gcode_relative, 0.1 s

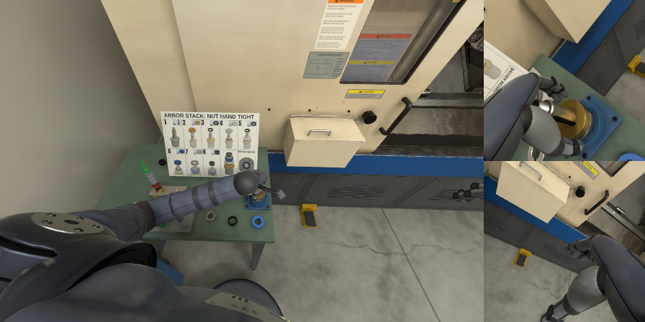R 423 -359 345, 0 0 -100, 98 17 0, 96, tips 15 -12 123, 21 106 124, 4 106 125, -13 107 122, -28 104 102. L 482 104 83, 0 0 -100, -100 1 0, 70, tips 15 -4 124, 24 -89 126, 7 -89 125, -10 -40 63, -21 -39 59. Base. Head 22 50. Camera 122 29 699, 60 24 -77, 37 -93 0

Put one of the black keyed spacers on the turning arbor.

T2 G91 G1 X-0.3 Y0.4 Z12.7 A0.0 B0.0 C0.0 S69.6
